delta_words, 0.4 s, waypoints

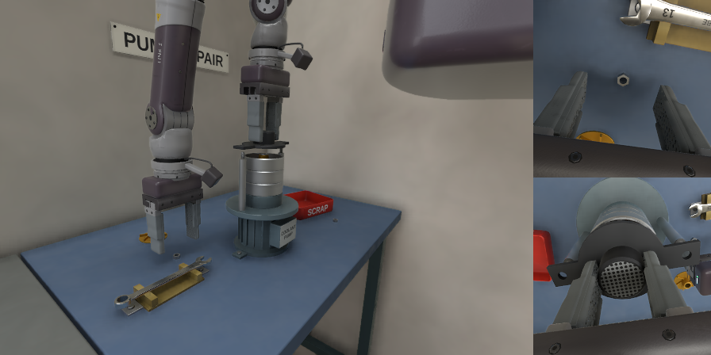R -4 40 548, -1 100 1, -61 0 -79, 42. L -164 235 480, 0 100 0, -60 0 -80, 66. Base. Camera 276, 1 23 97, 100 -3 0

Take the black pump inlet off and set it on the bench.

R left 15 up 9 away 51 tipnear 1 close 13 L right 8 up 107 away 3 cw 16 open 28 B500500500
